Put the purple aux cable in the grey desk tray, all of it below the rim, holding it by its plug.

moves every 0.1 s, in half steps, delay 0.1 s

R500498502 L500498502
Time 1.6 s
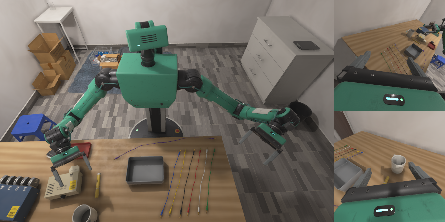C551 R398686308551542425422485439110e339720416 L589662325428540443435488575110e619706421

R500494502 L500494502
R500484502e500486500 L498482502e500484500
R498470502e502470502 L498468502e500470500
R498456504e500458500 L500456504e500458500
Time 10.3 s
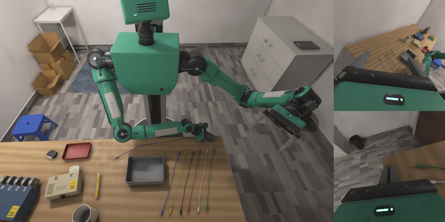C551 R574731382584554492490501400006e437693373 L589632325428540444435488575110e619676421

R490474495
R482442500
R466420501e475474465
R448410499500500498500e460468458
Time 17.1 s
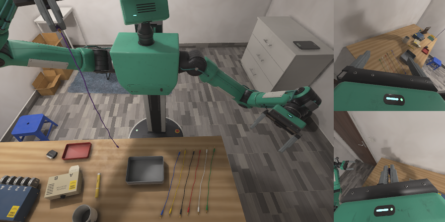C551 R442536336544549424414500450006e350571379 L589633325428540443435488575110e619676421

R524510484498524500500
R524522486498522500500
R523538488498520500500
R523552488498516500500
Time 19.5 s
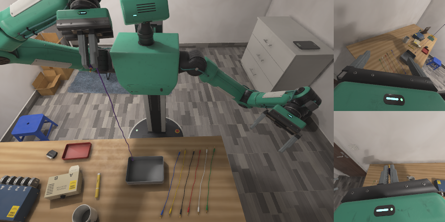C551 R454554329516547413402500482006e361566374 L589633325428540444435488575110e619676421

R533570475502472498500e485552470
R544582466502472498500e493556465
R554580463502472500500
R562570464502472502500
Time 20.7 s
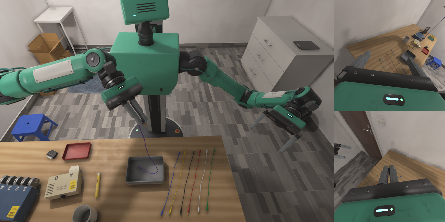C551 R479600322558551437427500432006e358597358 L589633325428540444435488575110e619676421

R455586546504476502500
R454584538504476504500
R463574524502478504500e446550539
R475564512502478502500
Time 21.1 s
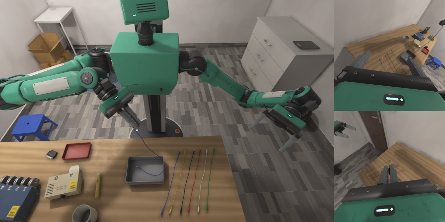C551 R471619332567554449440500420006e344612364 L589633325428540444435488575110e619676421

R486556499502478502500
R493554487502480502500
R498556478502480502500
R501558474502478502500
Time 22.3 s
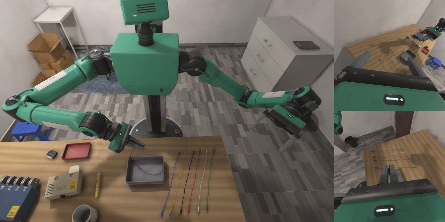C551 R474657330579560487484500401006e343634366 L589633325428540443435488575110e619676421

R529540527500482502500
R522538518500482502500
R513540511500482502500
R503540506500484502500
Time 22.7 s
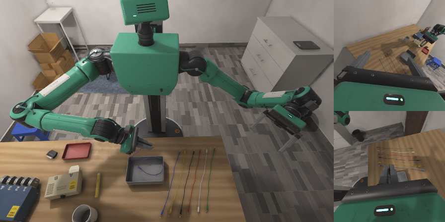C551 R480666335579561499498500400006e348639362 L589633325428540444435488575110e619676421

R490542501500486502500
R482542496500486502500
R479546490500488502500
R479552486500490504500
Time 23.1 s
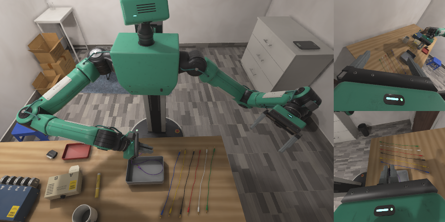C551 R479675334578562508510500401006e350646362 L589633325428540444435488575110e619676421

R482558484500490504500
R484564484499490506500
R486564482497492508500e515516495
R491560485497492510500
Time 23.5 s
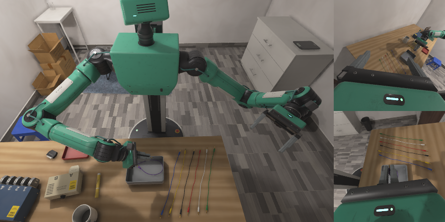C551 R476688331575565514518501402006e351652363 L589633325428540444435488575110e619676421

R495556487497492510500
R499554488497492510500
R505550488497492510500
R509546487497492510500
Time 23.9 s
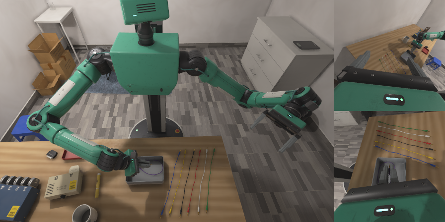C551 R475701327569570518524500403006e355655361 L589633325428540444435488575110e619676421

R515542489497492508500
R519540492497492508500
R522542496495494508500
R526544501495494508500
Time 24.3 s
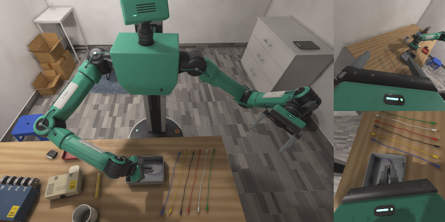C551 R478711324564574521531501405006e363658358 L589633325428540444435488575110e619676421

R528550505497494508500
R525554509497496510500
R521542512495496508500
R517528514495496506500
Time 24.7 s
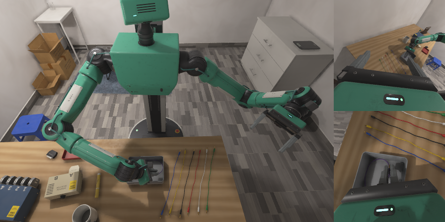C551 R484723325558579522534501406006e372662355 L589633325428540444435488575110e619676421

R510516517
R506510517500498502500
R501506514
R499502510
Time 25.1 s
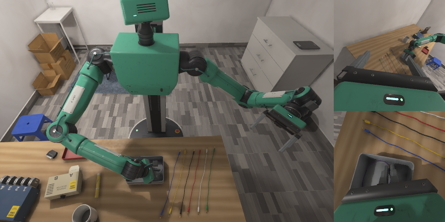C551 R487727328555581522537500407006e375663354 L589633325428540444435488575110e619676421

hold
hold
hold
hold
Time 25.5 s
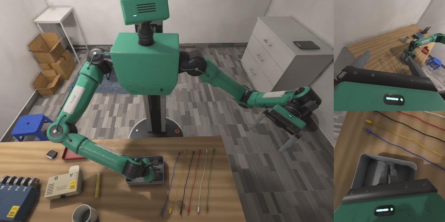C551 R487728329555581522537500407006e375663354 L589633325428540444435488575110e619676421

hold
hold
hold
hold
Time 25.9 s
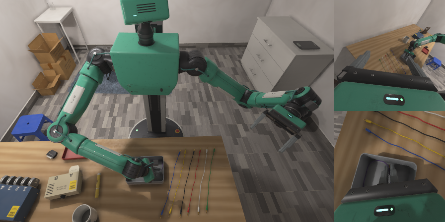C551 R487728329555581522537500407006e375663354 L589633325428540444435488575110e619676421

R498498502500498500510
R498498502500498500509
hold
hold
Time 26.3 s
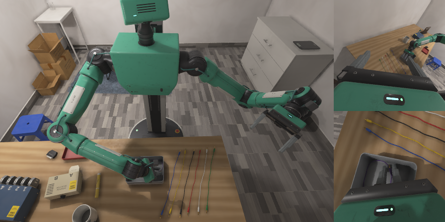C551 R487728329554581523538500407016e375663354 L589633325428540444435488575110e619676421

R498490502
R496478500
R488454497500502498500e486474495
R478428496
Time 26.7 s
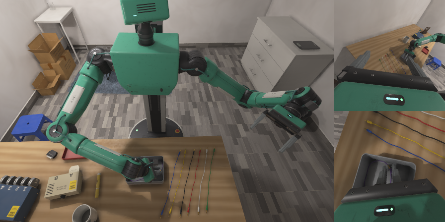C551 R487726329554581522538500407015e375662354 L589633325428540444435488575110e619676421

R468412495501508494540
R460412496503518486540
R450418499506526481538
R438426500506528479500
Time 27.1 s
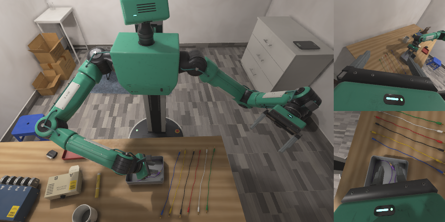C551 R481709327560578519531499405043e365655356 L590633325428540444435488575110e619676421

R427434503504526480500
R417442504504522482500
R413450505503516486500
R417458508503510490500e434478560
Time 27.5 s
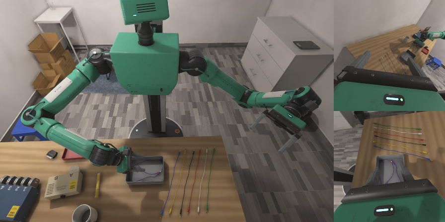C551 R466694328573568508512499401060e345652368 L589633325428540443435488575110e619676421

R431468507
R453480505
R474490503
hold
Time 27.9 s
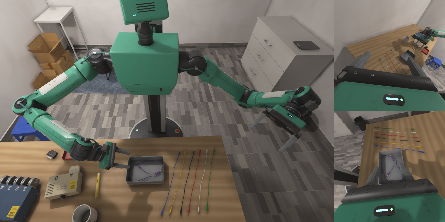C551 R451687329576564505507500400060e334647379 L589632325428540444435488575110e619676421

hold
hold
hold
hold
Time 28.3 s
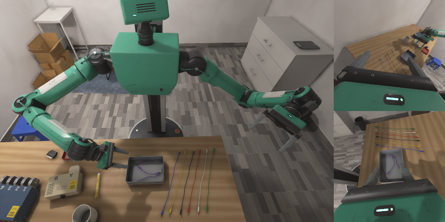C551 R450687329576564506507500400060e333647380 L589633325428540444435488575110e619676421

hold
hold
hold
hold
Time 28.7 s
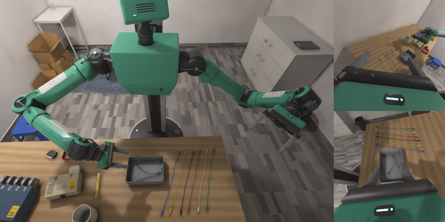C551 R450687329576565506507500400060e333647380 L589633325428540444435488575110e619676421

hold
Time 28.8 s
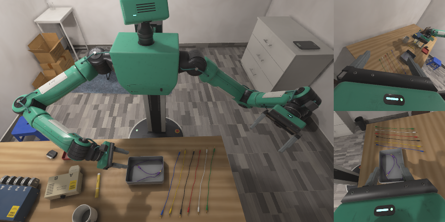C551 R450687329576565506507500400060e333647380 L589633325428540444435488575110e619676421

hold
hold
hold
hold
R498498504
done
